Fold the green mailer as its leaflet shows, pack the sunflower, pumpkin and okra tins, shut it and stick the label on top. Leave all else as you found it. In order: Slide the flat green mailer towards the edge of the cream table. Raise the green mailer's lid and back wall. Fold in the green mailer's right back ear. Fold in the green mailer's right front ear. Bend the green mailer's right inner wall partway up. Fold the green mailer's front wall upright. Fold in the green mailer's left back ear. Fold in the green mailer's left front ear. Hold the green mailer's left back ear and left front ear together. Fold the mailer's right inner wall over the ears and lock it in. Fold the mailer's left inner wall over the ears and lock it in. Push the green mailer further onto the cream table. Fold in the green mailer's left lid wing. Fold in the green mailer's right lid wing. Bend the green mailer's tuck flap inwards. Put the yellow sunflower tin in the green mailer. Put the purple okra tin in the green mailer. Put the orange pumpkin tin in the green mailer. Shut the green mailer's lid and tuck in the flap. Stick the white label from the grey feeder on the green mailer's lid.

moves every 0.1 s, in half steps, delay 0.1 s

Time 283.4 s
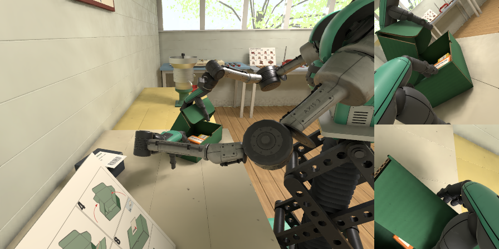C523 R508584461512599494412513546096t514488623i521605624m504605625r487607622l472604602e595551498 L493603420520589540458545421096t516510624i523397625m506394625r490460566l478461560e543557349

Rm500499501 Li501503501
Ri500497501m500500501 Lm499526500
Rt502504501
Lm499526500
Rt502504501m501500500
Rt502504501 Li501502501m499527500
Ri500496501
Rt502502500i499495501m500499499 Li501501500
hold
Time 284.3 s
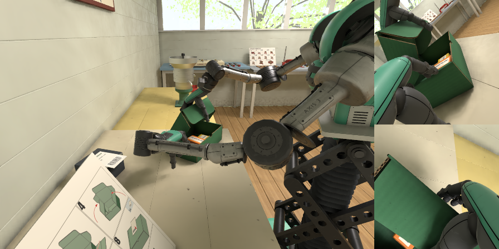C523 R508585461512599494412513546096t515490623i521605624m504606626r487607622l472604602e595551498 L493603420520589541458545421096t516510624i524398626m506395625r490460566l478461560e543556349

Ri499494502 Li501500500
Ri500492502 Li501499500
Rt501502501i500491503 Li501498500
Ri500490503m500500501 Lm498527500
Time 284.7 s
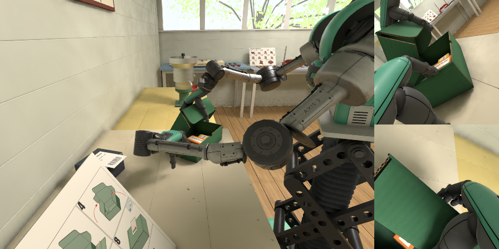C523 R508585461512599494412513546096t516491623i521605624m504606625r487607622l472604602e595551498 L493603420520589541458545421096t516510624i524398626m507396625r490460566l478461560e543556349

Ri500489503
Li501499500
Rt500503501
Rt500502500i499489502 Li501499499
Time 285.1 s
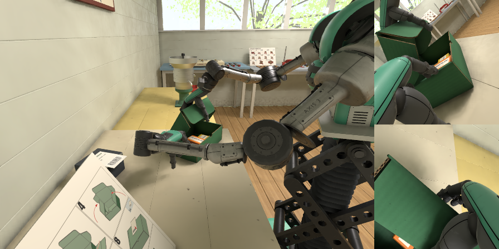C523 R508585461511599494412513546096t516490623i521604625m504606626r487607622l472604602e595551498 L493603420520589541458545421096t516510624i524397625m506396625r490460566l478461560e543557349

hold
Lm499528501
Ri500487503 Li500499500
Li500500501
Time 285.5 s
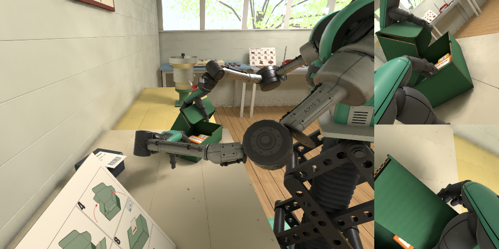C523 R508585461511599494412513546096t516490623i521604624m504606626r487607622l472604602e595551498 L493603420520589541457545422096t516510624i524397625m506396625r490460566l478461560e543557349

hold
Ri500488503 Li500499500
Li500499500
Lm498529501
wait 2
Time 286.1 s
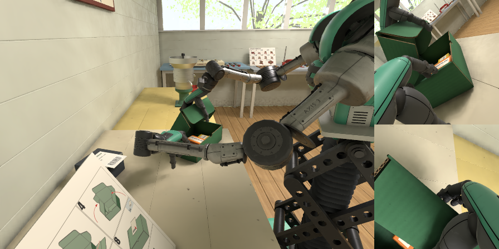C523 R508585461511599494412513546096t516490623i521603625m504606626r487607622l472604602e595551498 L493603420520589541457545422096t516510624i524396625m506396625r490460566l478461560e543557349

hold
hold
Lm499529500
hold
hold
Lm499530500
Ri499488503
Li501500500
hold
hold
Rt500502501
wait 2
Lm498530500
hold
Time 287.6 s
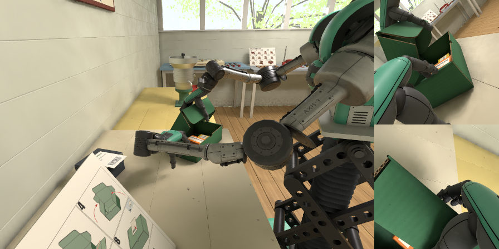C523 R508585461511599494412513546096t515489623i521603625m504606626r487607622l472604602e595551498 L493603420520589541458545422096t516510624i524396625m506396625r490460566l478461560e543557349

hold
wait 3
Rt500503500i500488502 Li500500499
hold
hold
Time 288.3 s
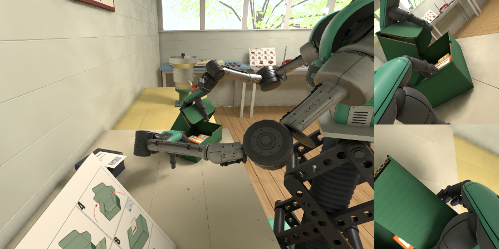C523 R508585461511599494412513546096t515489623i521603625m504606626r487607622l472604602e595551498 L493603420520589541457545422096t516510624i524397625m506396625r490460566l478461560e543557349

Ri500488503 Li500502501
Ri500487503 Li500504502
Li499506503
Ri500488503 Li500505502m499529501
